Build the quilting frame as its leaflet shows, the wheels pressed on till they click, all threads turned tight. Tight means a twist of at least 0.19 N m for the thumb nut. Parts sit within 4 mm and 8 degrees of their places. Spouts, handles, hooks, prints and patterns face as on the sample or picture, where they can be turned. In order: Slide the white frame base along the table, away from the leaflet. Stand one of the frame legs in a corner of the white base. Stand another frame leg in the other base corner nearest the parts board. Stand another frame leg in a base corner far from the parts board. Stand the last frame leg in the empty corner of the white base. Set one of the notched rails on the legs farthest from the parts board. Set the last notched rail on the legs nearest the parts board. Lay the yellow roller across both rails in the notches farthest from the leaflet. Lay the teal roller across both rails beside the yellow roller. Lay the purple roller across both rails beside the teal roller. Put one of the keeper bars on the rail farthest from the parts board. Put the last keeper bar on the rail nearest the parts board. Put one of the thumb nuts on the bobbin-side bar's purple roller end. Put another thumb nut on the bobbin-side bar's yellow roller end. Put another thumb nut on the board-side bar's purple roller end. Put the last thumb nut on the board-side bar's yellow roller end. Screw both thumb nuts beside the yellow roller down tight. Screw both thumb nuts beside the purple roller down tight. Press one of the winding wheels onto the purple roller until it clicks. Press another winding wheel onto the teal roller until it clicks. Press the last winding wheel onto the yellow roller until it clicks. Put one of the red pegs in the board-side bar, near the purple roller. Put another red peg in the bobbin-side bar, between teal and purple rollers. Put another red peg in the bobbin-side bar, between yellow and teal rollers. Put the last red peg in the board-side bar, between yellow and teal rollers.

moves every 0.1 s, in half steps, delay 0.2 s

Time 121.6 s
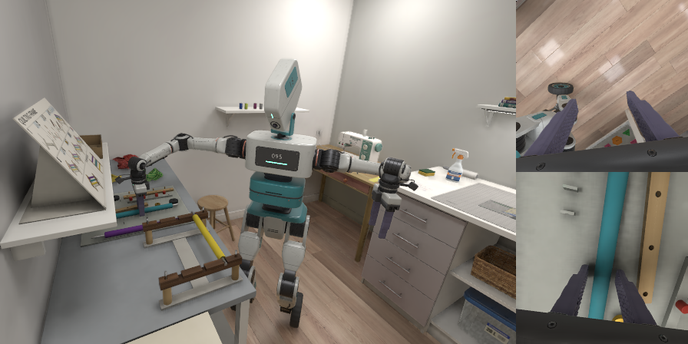C520 R366671544495600507447491585044e405592604 L630633474500600500500500400081e671591532

R500500500500500500471
hold
hold
hold
hold
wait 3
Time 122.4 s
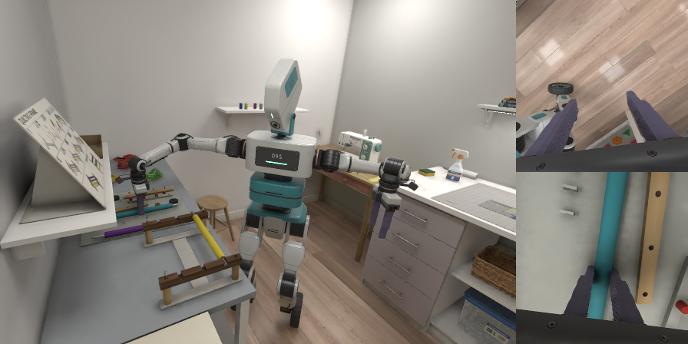C520 R366671544495600507447491585025e405592604 L630633474500600500500500400081e671591532

R504472498500504500500
R511446495501508498500
R531436482502520497500
R553440468505530496500
R561446459506534494500
R562454458506536494500
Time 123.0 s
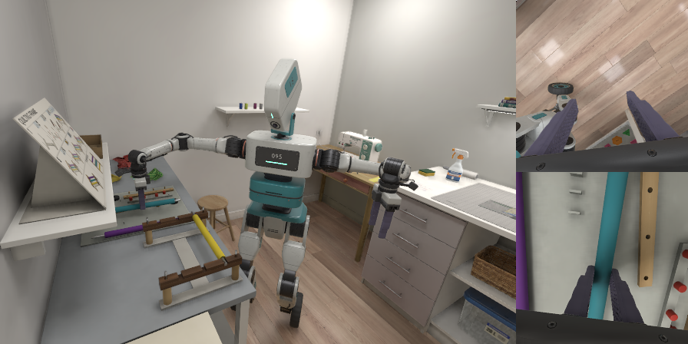C520 R371660541497600509457491590025e405591604 L630633474500600500500500400081e671591532

R561460456506536494500
R558464457507536493500
R556468456509536494500
R555470455509536494500
R555470455509536494500
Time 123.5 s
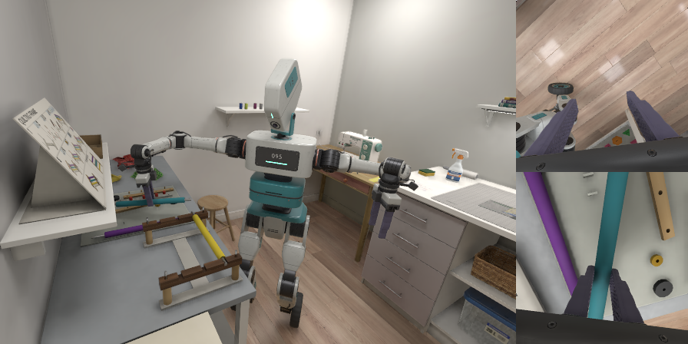C520 R388649530507599515489486598025e402587594 L630633474500600500500500400081e671591532

R555472455508534496500e500474454
R553474456508534496500e501470452
R553474454509536494500e502478451
R553476454511536495500e504480447
R553480454511534495500
